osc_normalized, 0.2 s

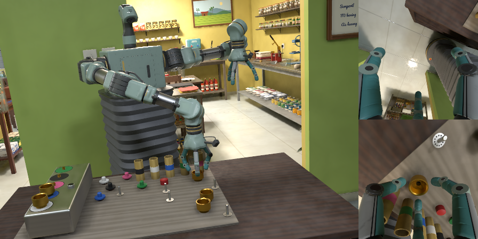R 546 45 56, 0 0 -100, 4 -100 0, 61, tips 0 -38 147, 34 20 146, -33 19 147. L 304 440 338, 0 -1 -100, 53 -85 0, 142, tips 0 82 147, 71 -41 147, -71 -41 147. Base. Camera 1654 -521 561, -88 41 -23, 44 89 -10

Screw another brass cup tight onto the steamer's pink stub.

[-0.001, -0.003, -0.046, 0.000, 0.000, 0.000, 0.27, 0.000, 0.020, 0.000, -0.015, -0.011, 0.000, 0.015, -0.008, 0.000, 0.000, 0.000, 0.000, 0.000, 0.000, 0.000, -1.00, 0.000, 0.000, 0.000, 0.000, 0.000, 0.000, 0.000, 0.000, 0.000, 0.000, 0.000, 0.000]
